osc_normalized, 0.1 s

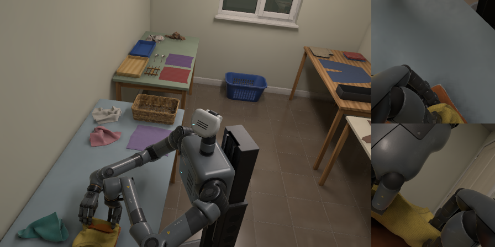R 582 -17 886, 23 57 -79, 33 72 62, 5, tips 16 29 123, 24 49 125, 6 50 126, -13 48 121. L 471 30 887, 24 58 -78, 27 73 62, 3, tips 15 -36 124, 24 -55 124, 6 -56 125, -13 -50 121. Base. Camera 506 933 2098, -28 -77 -57, -95 29 9

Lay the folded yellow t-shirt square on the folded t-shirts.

[-0.008, -0.024, -0.023, 0.038, -0.015, -0.005, 1.00, 0.000, 0.000, 0.000, 0.000, 0.000, 0.000, 0.000, 0.000, 0.000, 0.000, 0.000, 0.000, -0.008, -0.027, -0.022, 0.040, -0.007, 0.002, 1.00, 0.000, 0.000, 0.000, 0.000, 0.000, 0.000, 0.000, 0.000, 0.000, 0.000, 0.000, 0.000, 0.000, 0.000, 0.000]
